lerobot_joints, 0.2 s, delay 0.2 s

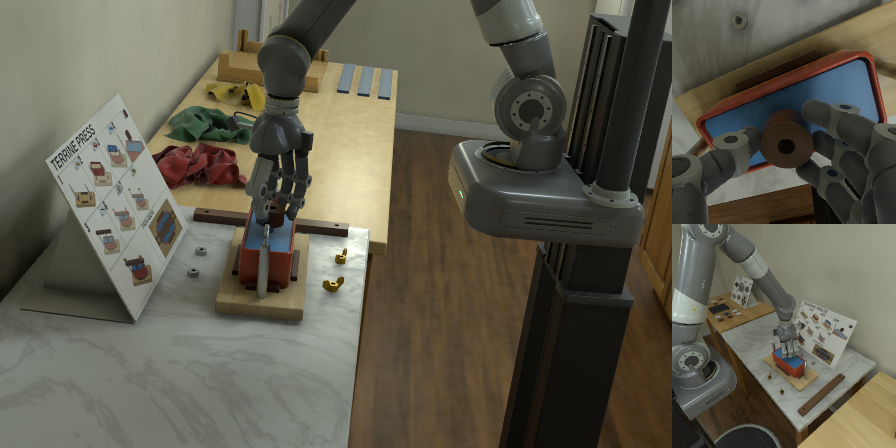R joints 7 21 1 127 -5 36 100, 481 -26 982, 2 5 -100, -48 -88 -5, 42, tips 0 -31 176, 30 24 177, 0 34 179, -30 23 177. Torso joints 840. Base. Camera 500 1676 1654, -7 -92 -38, -99 4 11
{"j1.pos": 6.6, "j2.pos": 21.4, "j3.pos": 1.2, "j4.pos": 126.8, "j5.pos": -4.6, "j6.pos": 36.2, "j7.pos": 99.7, "grip.pos": 28, "thumb_x.pos": 0.0, "thumb_y.pos": -31.1, "thumb_z.pos": 175.8, "index_x.pos": 30.3, "index_y.pos": 23.7, "index_z.pos": 177.2, "middle_x.pos": 0.0, "middle_y.pos": 34.1, "middle_z.pos": 179.1, "ring_x.pos": -30.3, "ring_y.pos": 23.4, "ring_z.pos": 177.2, "t1.pos": 839.5, "forward.pos": 0.0, "left.pos": 0.0, "turn_left.pos": 0.0}

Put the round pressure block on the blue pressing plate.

{"j1.pos": 7.1, "j2.pos": 23.5, "j3.pos": 1.6, "j4.pos": 127.2, "j5.pos": -3.0, "j6.pos": 33.0, "j7.pos": 99.6, "grip.pos": 18, "thumb_x.pos": 0.0, "thumb_y.pos": -24.2, "thumb_z.pos": 174.8, "index_x.pos": 30.3, "index_y.pos": 24.5, "index_z.pos": 177.3, "middle_x.pos": 0.0, "middle_y.pos": 22.5, "middle_z.pos": 176.9, "ring_x.pos": -30.3, "ring_y.pos": 24.2, "ring_z.pos": 177.3, "t1.pos": 839.5, "forward.pos": 0.0, "left.pos": 0.0, "turn_left.pos": 0.0}
